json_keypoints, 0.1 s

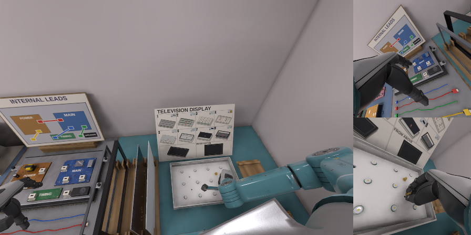R 273 -319 36, 0 0 -100, 69 -72 0, 0, tips 15 40 124, 24 58 125, 6 52 124. L 375 347 246, 0 0 -100, -100 0 0, 96, tips 15 12 123, 21 -106 124, 4 -106 125. Base. Head -20 45. Camera 96 -28 751, 67 -25 -70, -35 -94 0
{"right": {"points": [272.7, -319.6, 155.6, 266.0, -311.7, 35.6, 280.1, -326.4, 35.6], "thumb": [15.1, 39.8, 124.1], "index": [23.8, 58.2, 125.4], "middle": [6.0, 52.2, 124.2]}, "left": {"points": [374.8, 347.1, 366.1, 316.8, 347.1, 246.1, 432.8, 347.1, 246.1], "thumb": [15.1, 11.9, 123.1], "index": [21.2, -105.6, 124.3], "middle": [4.1, -106.2, 125.3]}, "base": [0.0, 0.0, 0.000], "head": [-0.352, 0.781]}

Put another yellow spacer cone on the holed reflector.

{"right": {"points": [272.0, -321.5, 148.6, 265.4, -313.6, 28.6, 279.3, -328.2, 28.6], "thumb": [16.9, 43.3, 123.0], "index": [23.1, 55.1, 124.4], "middle": [6.0, 52.1, 124.2]}, "left": {"points": [374.9, 346.9, 366.3, 316.9, 346.9, 246.3, 432.9, 346.9, 246.3]}}
